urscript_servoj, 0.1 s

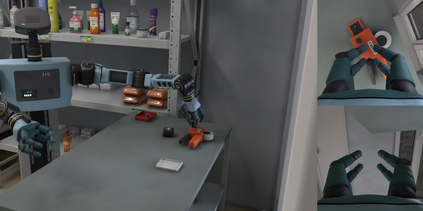R joints 63 33 -61 94 33 -41 -53, 680 -45 994, 83 45 -34, -48 88 0, 33, tips 18 -25 131, 19 25 131, -19 25 131, -19 -25 131. L joints 63 72 -50 65 -128 101 1, 438 665 911, -11 39 -91, 96 28 0, 11, tips 19 14 131, 19 -13 131, -19 -15 132, -19 15 131. Torso joints 611. Base. Camera 1724 -146 1436, -86 41 -29, 42 91 2
servoj([1.1074, 0.5798, -1.0610, 1.6465, 0.5739, -0.7229, -0.9275]) # right
rq_move(179) # right
set_thumb([0.018, -0.025, 0.131]) # right
set_index([0.019, 0.025, 0.131]) # right
set_middle([-0.019, 0.025, 0.131]) # right
set_ring([-0.019, -0.025, 0.131]) # right
servoj([1.1053, 1.2633, -0.8688, 1.1349, -2.2345, 1.7570, 0.0145]) # left
rq_move(229) # left
set_thumb([0.019, 0.014, 0.131]) # left
set_index([0.019, -0.013, 0.131]) # left
set_middle([-0.019, -0.015, 0.132]) # left
set_ring([-0.019, 0.015, 0.131]) # left
set_torso([0.611])
set_base([0.000, 0.000, 0.0000])

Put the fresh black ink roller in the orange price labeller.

servoj([1.1074, 0.5795, -1.0611, 1.6455, 0.5736, -0.7231, -0.9275]) # right
servoj([1.1280, 1.2894, -0.8613, 0.9326, -2.2752, 1.7630, 0.0566]) # left
rq_move(228) # left
set_index([0.019, -0.014, 0.131]) # left
set_middle([-0.019, -0.010, 0.130]) # left
set_ring([-0.019, 0.009, 0.130]) # left
set_base([0.000, 0.000, 0.0003])
